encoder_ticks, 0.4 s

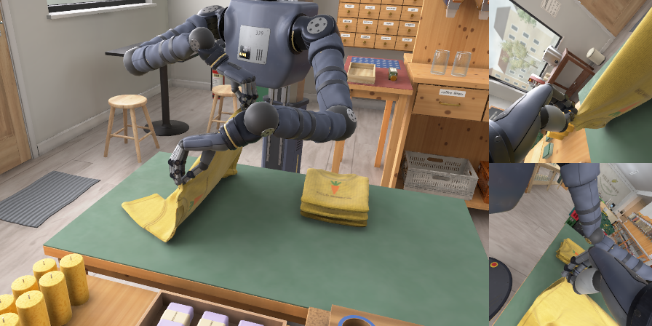R joints 69 14 -71 114 90 -67 -18, 310 121 229, -5 13 -99, -37 92 14, 0, tips 15 51 120, 27 51 124, 3 56 126, -13 50 122, -27 52 109. L joints 45 35 -25 74 83 -63 -65, 676 241 161, 40 -16 -90, -35 88 -31, 0, tips 12 -48 121, 22 -53 125, 3 -57 126, -13 -50 122, -27 -51 109. Torso joints 695. Base. Camera 1229 832 583, -72 -55 -43, -62 78 3
2833,2209,1240,3349,3067,1284,1844,0,15,51,120,27,51,124,3,56,126,-13,50,122,-27,52,109,2555,2451,1769,2892,2988,1332,1303,0,12,-48,121,22,-53,125,3,-57,126,-13,-50,122,-27,-51,109,695,0,0,2048

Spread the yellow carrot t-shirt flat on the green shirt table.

2801,2143,1178,3309,2987,1317,1865,0,19,73,107,20,38,118,4,45,121,-13,50,122,-27,51,109,2508,2464,1801,2850,3041,1332,1216,0,19,-72,107,19,-37,117,5,-46,120,-13,-51,122,-27,-51,109,695,0,0,2048
